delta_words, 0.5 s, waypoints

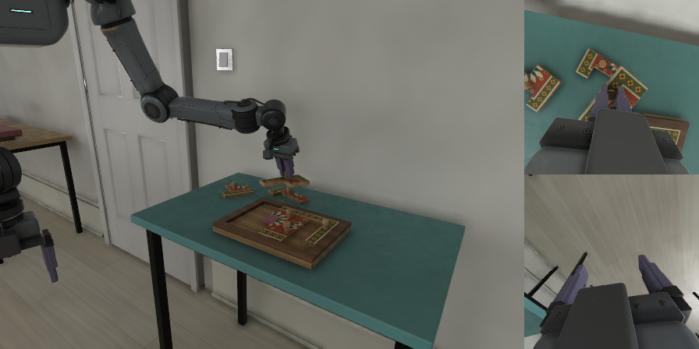R -426 368 487, 0 100 0, -77 0 -64, 94. L 82 326 1009, 23 92 32, 81 0 -59, 16. Base. Camera 434, 0 32 95, 100 0 0

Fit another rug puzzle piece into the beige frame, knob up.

R right 0 tipaway 0 L left 83 down 15 near 99 ccw 27 close 16
